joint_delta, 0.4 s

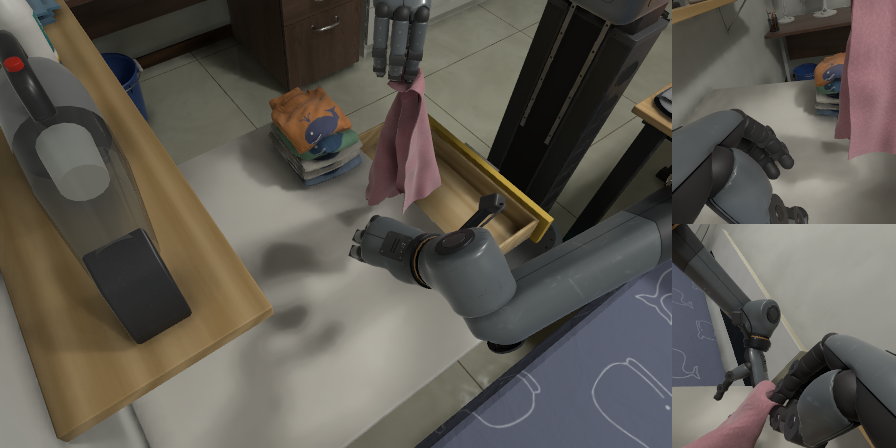R joints 67 58 -62 132 49 -55 50, 503 52 1110, 17 20 -97, 66 71 26, 0, tips 16 41 122, 24 55 124, 6 56 124, -13 51 121. L joints 56 52 -71 55 -48 67 119, 587 172 900, -36 -18 -91, -44 90 0, 39, tips 17 -19 123, 26 -74 125, 6 -74 124, -15 -74 121. Torso joints 687. Base. Camera 879 423 1496, -34 -47 -82, -81 58 0

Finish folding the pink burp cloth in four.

Rt502513495i499491497m500496498r500501500 L501488495522499506511501t500500500i500500500m500500500r500500500 B500500500
